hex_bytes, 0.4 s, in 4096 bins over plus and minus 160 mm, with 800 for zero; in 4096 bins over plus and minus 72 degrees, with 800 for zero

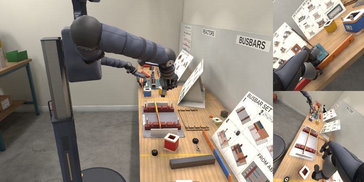R 124 342 843, 0 100 0, 27 0 96, 29, tips 16 17 107, 16 77 107, 6 44 74, -10 41 66, -21 39 59. L 47 595 1704, 15 99 0, -98 15 15, 3, tips 15 -36 124, 21 -55 125, 4 -53 126, -13 -50 122, -28 -52 109. Base. Camera 1464, 0 36 93, 100 1 0

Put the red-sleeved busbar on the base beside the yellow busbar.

800800800800800800B1E8008008008008008008008008008008008008008008007FA7E875D800800800FFF8167417AE7F586E7DE80C8467E68098387F27FF80F800800800800
